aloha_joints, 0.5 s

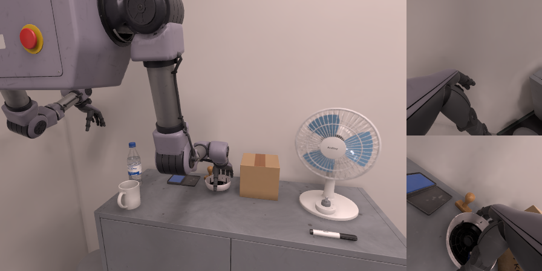R joints 8 0 74 3 -44 0, 528 -257 38, 2 5 -100, 100 0 2, 96, tips 17 -14 121, 27 117 118, 5 111 124, -16 105 121, -39 100 104. L joints 23 24 89 24 -75 0, 592 425 264, 0 0 -100, -100 0 0, 96, tips 15 12 123, 26 -105 124, 5 -106 125, -16 -106 122, -40 -102 103. Torso joints 722. Base. Camera -423 -442 516, 94 25 -25, 25 -97 -2
[0.407, 0.418, 1.552, 0.420, -1.315, -0.008, 1.00, 0.015, 0.012, 0.123, 0.026, -0.105, 0.124, 0.005, -0.106, 0.125, -0.016, -0.106, 0.122, -0.040, -0.102, 0.103, 0.142, -0.007, 1.287, 0.051, -0.764, -0.005, 1.00, 0.017, -0.014, 0.121, 0.027, 0.117, 0.118, 0.005, 0.111, 0.124, -0.016, 0.105, 0.121, -0.039, 0.100, 0.104, 0.722, 0.000, 0.000, 0.000]

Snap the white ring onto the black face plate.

[0.407, 0.417, 1.550, 0.419, -1.313, -0.009, 1.00, 0.015, 0.012, 0.123, 0.026, -0.105, 0.124, 0.005, -0.106, 0.125, -0.016, -0.106, 0.122, -0.040, -0.102, 0.103, 0.141, -0.006, 1.299, 0.052, -0.781, -0.004, 1.00, 0.015, 0.000, 0.124, 0.026, 0.102, 0.124, 0.005, 0.099, 0.126, -0.016, 0.101, 0.122, -0.040, 0.101, 0.104, 0.722, 0.000, 0.000, 0.000]
